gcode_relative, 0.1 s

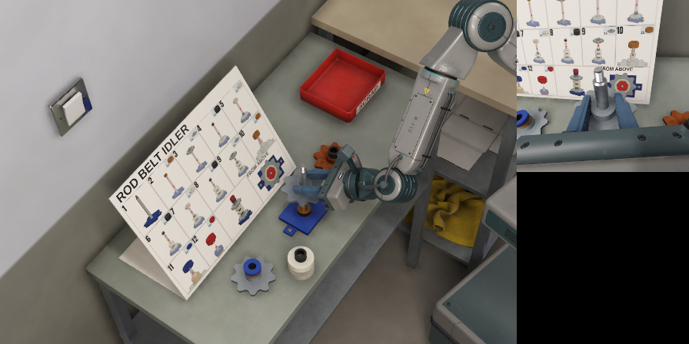R 430 517 123, 82 38 -43, 42 -91 0, 33. Camera -399 1219 1621, 49 -35 -80, -64 -76 -6

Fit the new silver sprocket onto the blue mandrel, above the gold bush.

G91 G1 X0.0 Y0.0 Z-14.0 A0.2 B-0.1 C-2.5 S22.0
